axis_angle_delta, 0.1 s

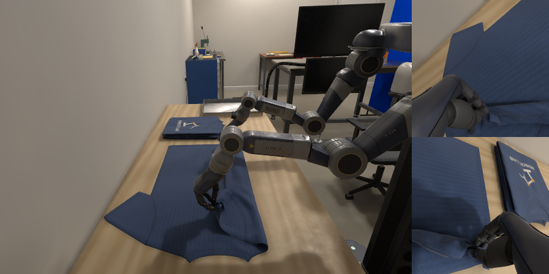R 581 -276 36, -20 13 -97, 81 -54 -24, 1, tips 13 37 125, 21 52 126, 3 54 127, -12 47 122, -27 49 109. L 678 189 56, -24 0 -97, -97 -4 24, 0, tips 11 -44 123, 21 -45 124, 1 -51 126, -12 -47 122, -27 -49 109. Base. Camera 646 801 570, 7 -91 -42, -100 -6 -3

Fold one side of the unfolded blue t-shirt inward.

right position: 0.4 0.0 -0.5; rotation: 0.09 0.29 -0.95 3.6; gripper: 0.0; thumb: 0.3 1.5 -0.5; index: -0.1 -0.8 -0.3; middle: 0.1 -0.6 -0.3; ring: 0.0 0.0 0.0; little: 0.0 0.0 0.0
left position: 1.4 0.0 -1.5; rotation: 0.13 0.99 0.01 0.8; gripper: 0.1; thumb: 0.8 -2.9 -1.6; index: -0.2 1.6 -0.9; middle: 0.4 1.1 -0.6; ring: 0.0 -0.1 0.0; little: 0.0 0.0 0.0
base: 0.0 0.0 0.0
